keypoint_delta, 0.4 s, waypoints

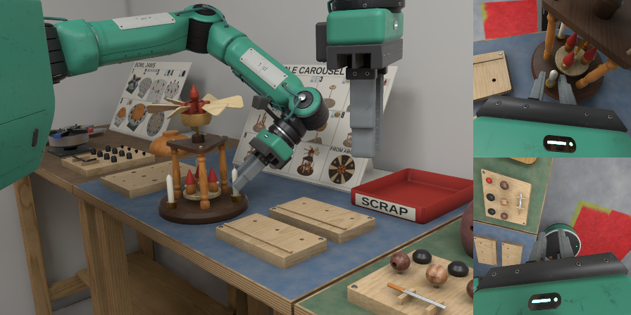R 119 110 472, 0 100 0, -44 0 -90, 22. L -15 298 984, -74 65 -18, -23 1 97, 24. Base. Camera 362, -1 24 97, 100 6 0

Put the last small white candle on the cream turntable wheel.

R500500501500500498500500498 L532471509501503500501502500 B500500500
